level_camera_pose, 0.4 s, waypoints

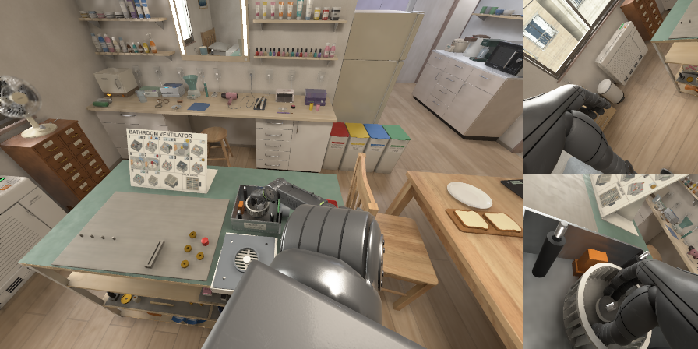R -18 698 564, 0 100 0, -67 0 74, 37, tips 13 13 105, 20 63 105, 6 64 105, -9 34 54, -18 32 50. L -487 336 -297, 0 100 0, 89 0 -46, 81, tips 13 10 103, 18 -89 104, 3 -90 105, -11 -90 102, -24 -88 86. Base. Head -62 42. Camera 757, 0 67 74, 100 0 0
R496674391500600500433500574037t500500500i500500500m500500500r500500500l500500500 L378584176500600500589500454081t500500500i500500500m500500500r500500500l500500500 B500500500 E500500

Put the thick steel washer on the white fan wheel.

R495672391500600500433500574027t500507499i500498501m499498500r500500499l501500499 E501500
